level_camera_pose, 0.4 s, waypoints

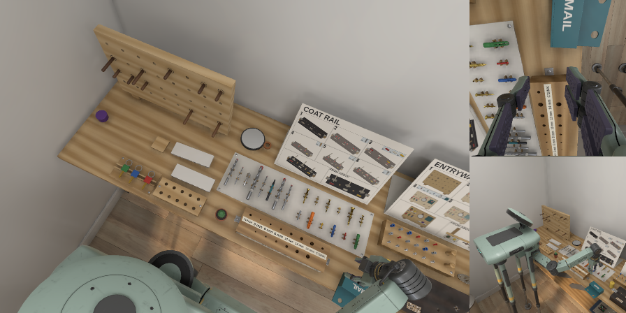R 460 942 21, -2 99 11, -50 8 -86, 48. Base. Camera 1100, 6 92 40, 100 -7 0
R615736255498599511450508414048 B500500500

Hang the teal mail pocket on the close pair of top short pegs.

R617740251498597522426514434106
